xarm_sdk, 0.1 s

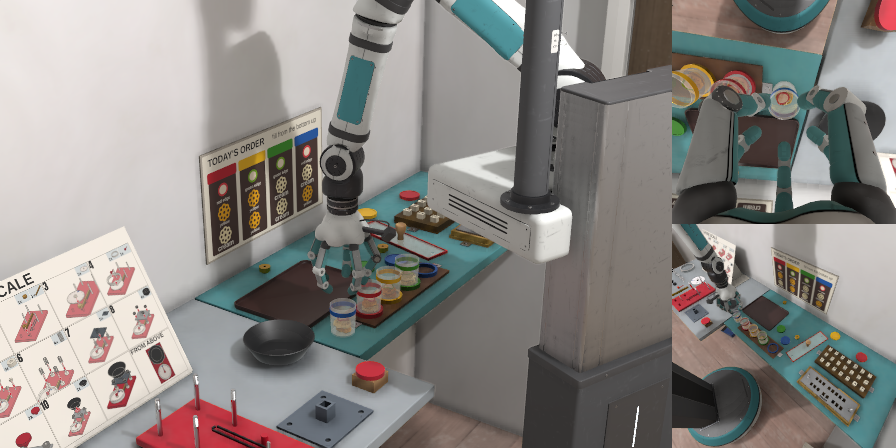R 379 250 118, 1 0 -100, 39 92 0, 62, tips 0 -39 146, 37 -12 146, 23 32 146, -23 32 146, -37 -12 147. Base. Camera -1065 1154 971, 78 -48 -40, -53 -85 -1
arm.set_servo_cartesian([379.2, 250.0, 117.6, -180.0, 0.3, 157.1])
arm.set_gripper_position(331)
arm.move_thumb(0.0, -38.6, 146.3)
arm.move_index(37.0, -12.0, 146.3)
arm.move_middle(22.8, 31.6, 146.3)
arm.move_ring(-22.6, 31.6, 146.2)
arm.move_little(-37.0, -12.2, 146.6)
base.move(0.0, 0.0, 0.0)

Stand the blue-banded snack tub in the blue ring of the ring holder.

arm.set_servo_cartesian([379.5, 249.7, 117.4, -180.1, 0.2, 157.2])
arm.set_gripper_position(332)
arm.move_thumb(0.0, -38.7, 146.3)
arm.move_index(36.7, -11.5, 146.2)
arm.move_middle(23.0, 31.0, 146.2)
arm.move_ring(-22.7, 30.9, 146.1)
arm.move_little(-37.1, -12.1, 146.5)
